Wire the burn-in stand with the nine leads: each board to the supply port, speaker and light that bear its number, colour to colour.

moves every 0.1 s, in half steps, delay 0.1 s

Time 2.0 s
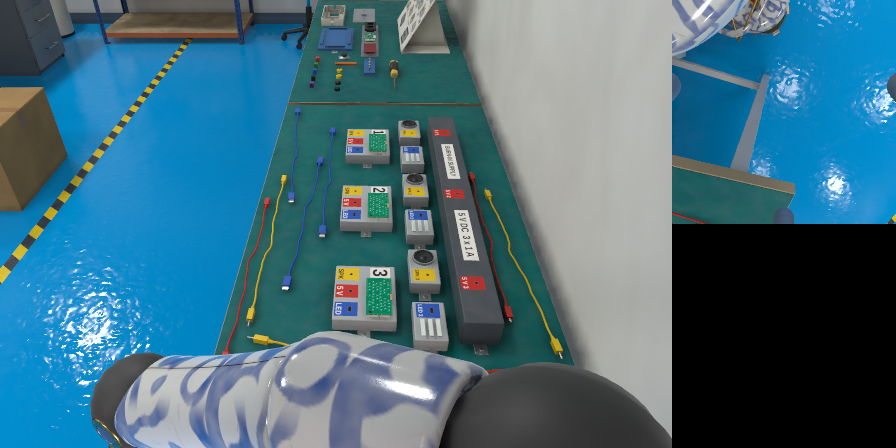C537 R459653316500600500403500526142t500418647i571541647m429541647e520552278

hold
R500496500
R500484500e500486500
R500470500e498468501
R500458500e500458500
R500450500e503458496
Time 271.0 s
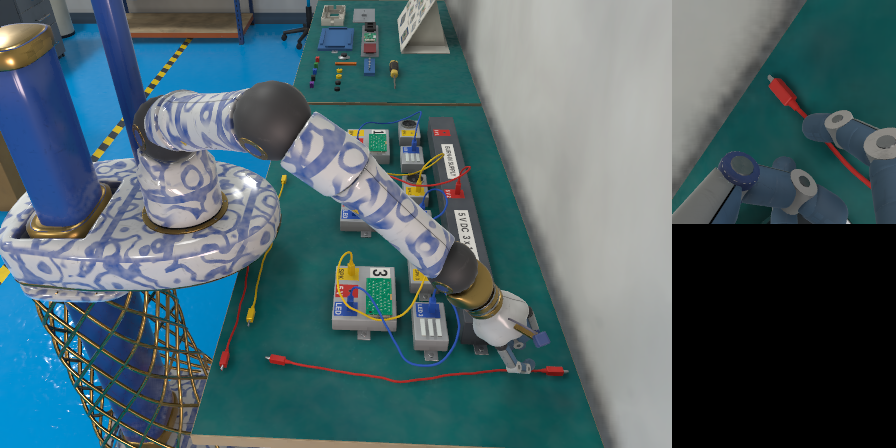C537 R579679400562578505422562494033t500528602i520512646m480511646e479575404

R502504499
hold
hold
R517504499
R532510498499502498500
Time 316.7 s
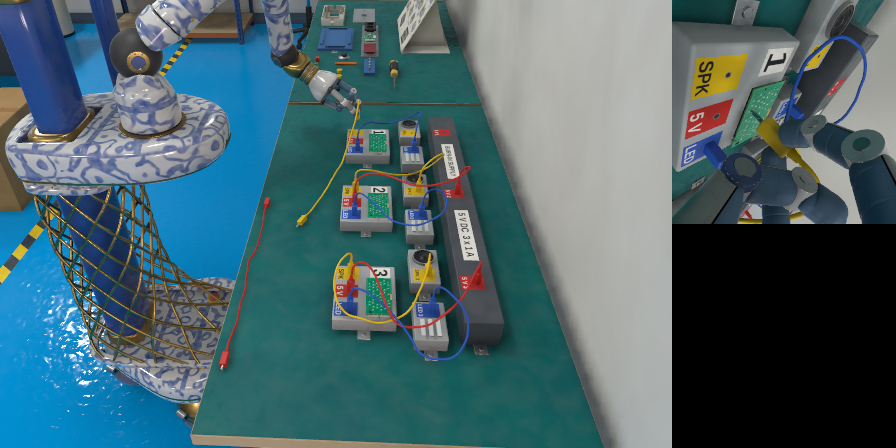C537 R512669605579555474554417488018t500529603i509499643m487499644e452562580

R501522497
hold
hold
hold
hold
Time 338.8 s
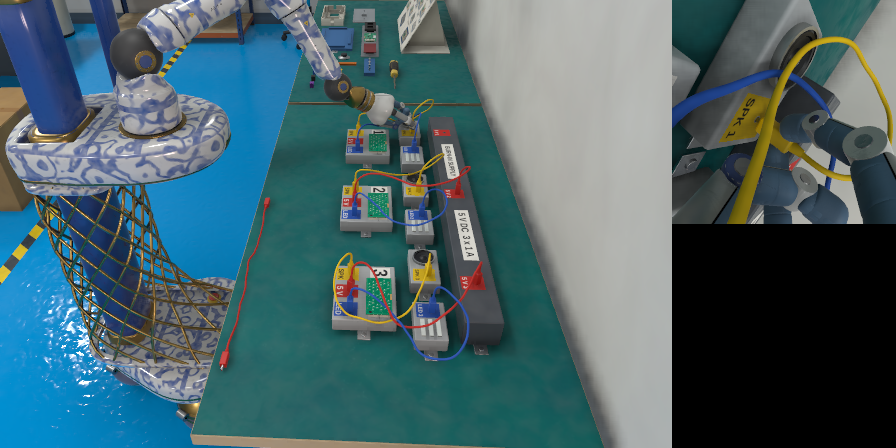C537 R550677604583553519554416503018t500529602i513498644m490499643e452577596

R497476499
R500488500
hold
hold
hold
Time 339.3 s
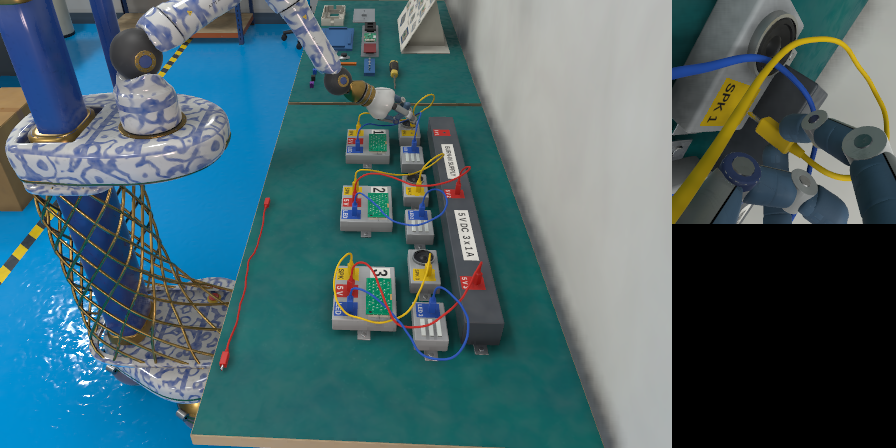C537 R550673604583553519554416502018t500529602i513498644m490499643e451575595

hold
R497504499
R497508499502500499500
R500508500
R500506500
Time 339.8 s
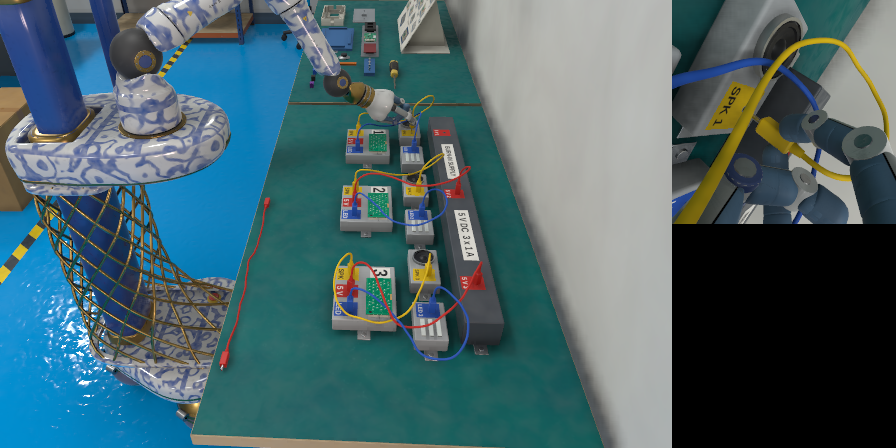C537 R550675604583553519553415502018t500529602i513498644m490499643e451576596

R498506501
R498510501
R500516500
R499520498
R497520499
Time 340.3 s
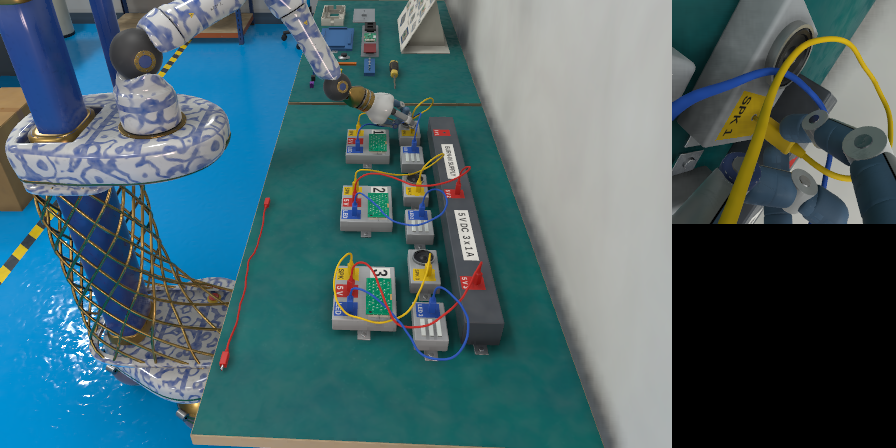C537 R550678604583553519553415502018t500529602i513499644m491500643e452578596

R498516501
hold
R500510500
hold
hold
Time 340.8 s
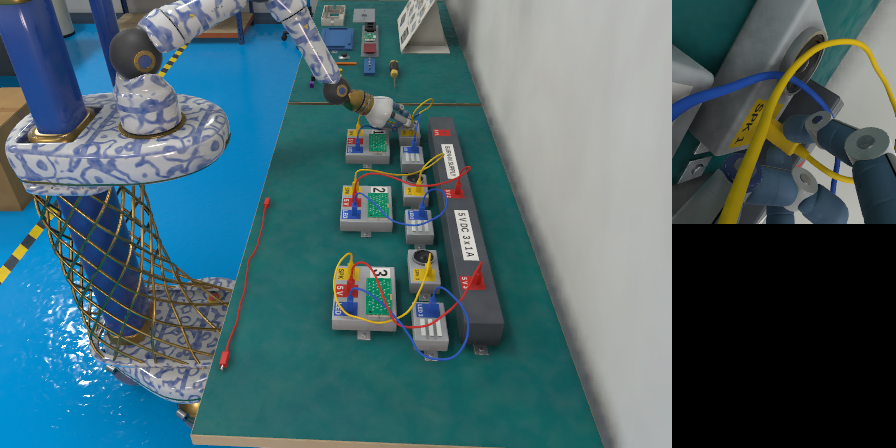C537 R550679604583552519553415502018t500528602i513501644m491501643e452579596

hold
Ri501502498m498502498
Rt500500501i509506499m491505499
Ri510505499m490505499
Ri510505498m490505498
Ri506506501m492506502
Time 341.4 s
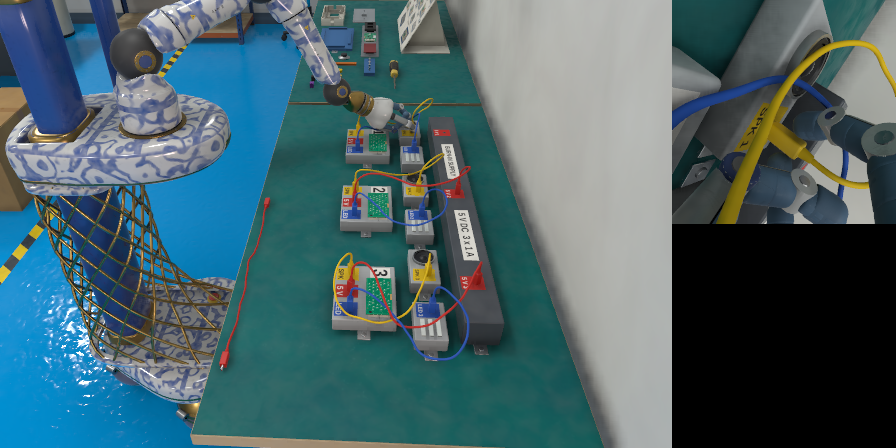C537 R550680604583553519553415502029t500529602i521505643m483506642e453580596

Ri500505503m497505504
Rt500500499i497503504
Rm502501503
Ri497500501
hold
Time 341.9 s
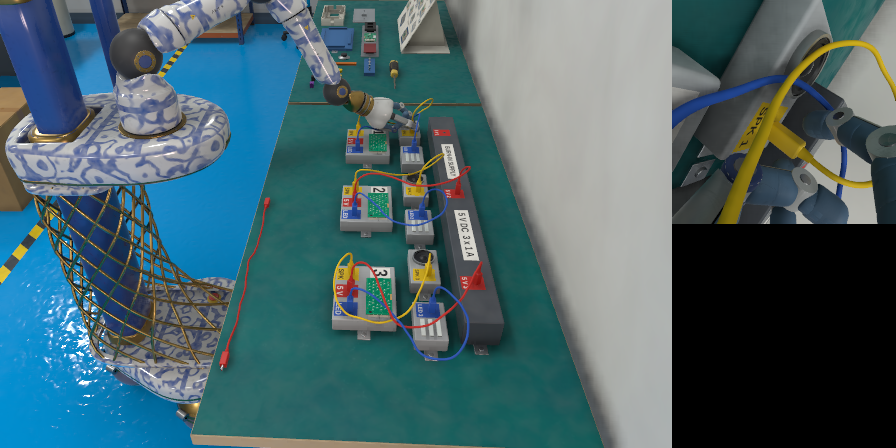C537 R550680604583553519553415502035t500529602i522511646m479511646e453580596

hold
R498490501500500504500t500500501i499501500
R496482500497500508500
R494480501498500510500
R496482502498500510500
R497488499
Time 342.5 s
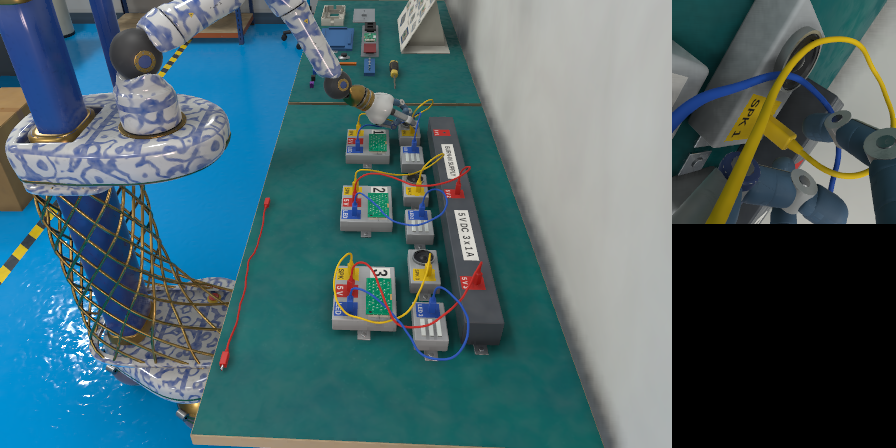C537 R549677604580558519558419503034t500529603i520512647m480511647e452574594

hold
R500498500
hold
hold
hold
Ri488493498m513493498
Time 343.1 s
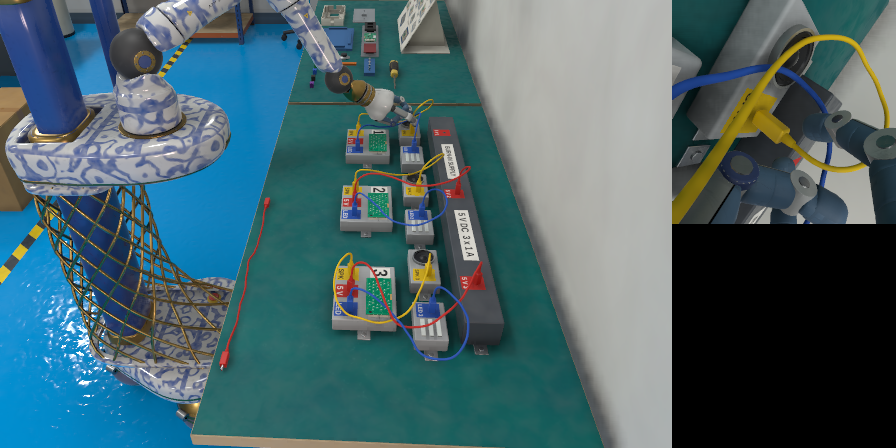C537 R549676604579559518559420503033t500529603i520512647m480511647e451573594

Ri486491496m515492496
Ri485491495m515492495
Ri487493495m512493495
Ri486493493m514492493
Ri484493491m516492491
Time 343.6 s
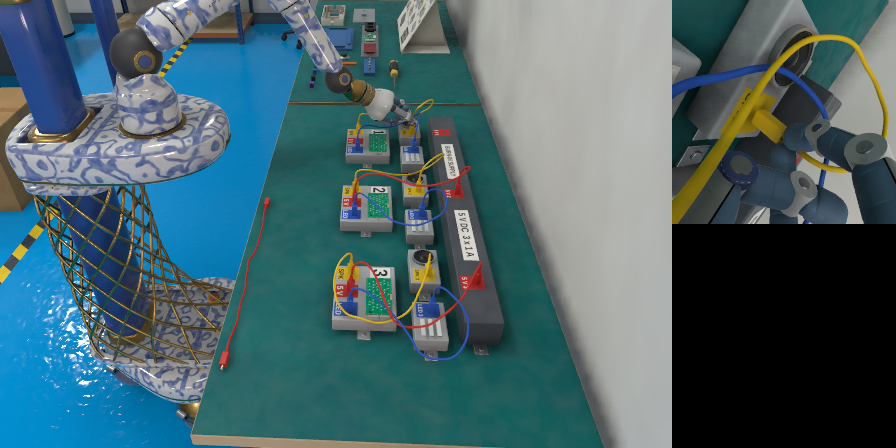C537 R549676604579559518559420503014t500529603i508503644m492504644e451573594

hold
Rt500500499m515495492
Ri484496492
hold
hold
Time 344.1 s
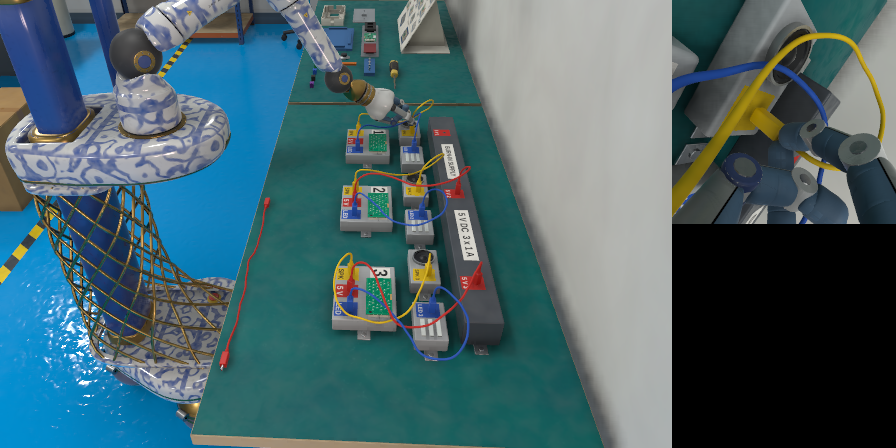C537 R549675604579559518559419503012t500529602i507501644m494501644e451573594

R500508500
R500510500
R500512500
R501512502
R501512502
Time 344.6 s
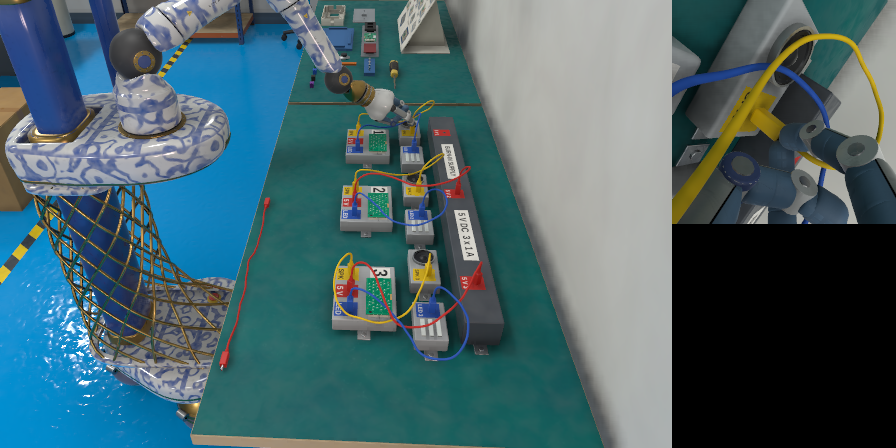C537 R549676604579558518559419503012t500528602i506502645m493502645e451574594

R501516502
R501520502t500500499
R501524502
R501524502
Rt500500501
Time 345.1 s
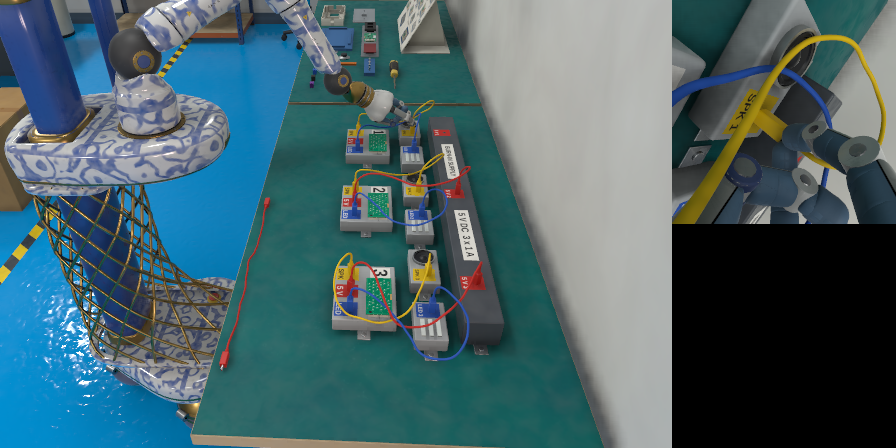C537 R548677604580558518558419503014t500528601i507505646m494505645e452575595

hold
hold
R505512502
R508504503
R508500503
R505498502
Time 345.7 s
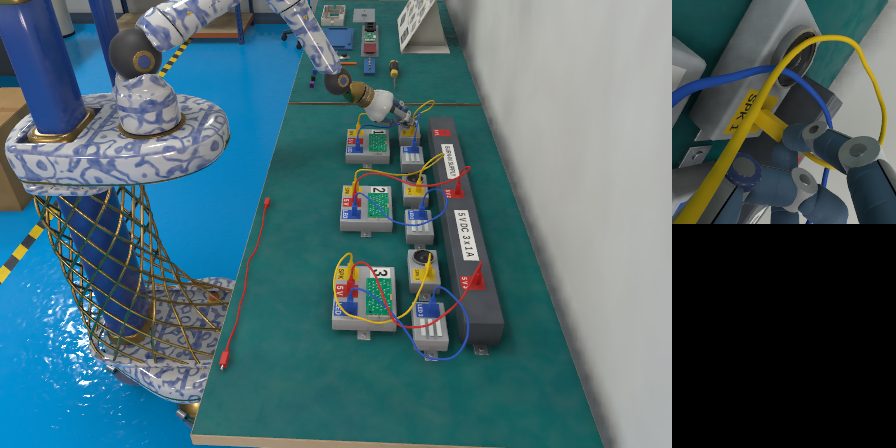C537 R549676604579558518558419503012t500528602i507503645m494504645e451574594

R503498501
Rt500500499
hold
Rt500500501i485498491m515497492
Ri504503500m496503500
Ri510506499m490506499
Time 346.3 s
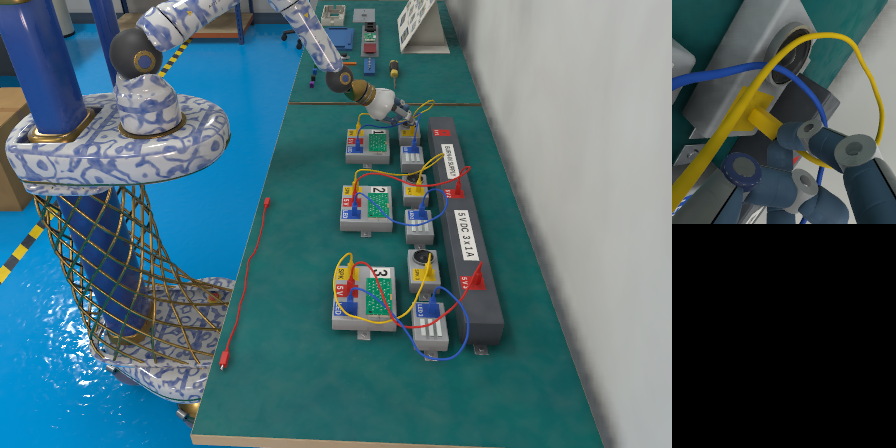C537 R549675604579559518559419503011t500529602i506500645m493501645e452573594

hold
Ri510506500m490506500
Ri509507502m491507502
Rt500500499i505505503m495505503
Ri502504502
